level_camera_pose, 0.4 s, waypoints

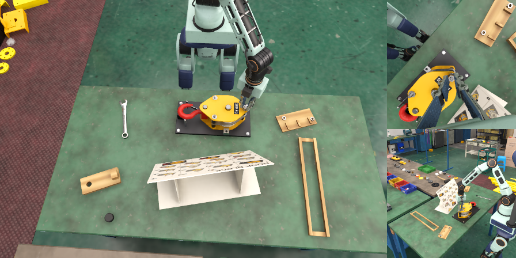R 202 956 580, 0 100 0, 84 0 -55, 16. Base. Camera 1096, -2 90 44, 100 2 0
R550739395500600500584500445016 B500500500

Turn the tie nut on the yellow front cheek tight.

R550739395499600500505500400012
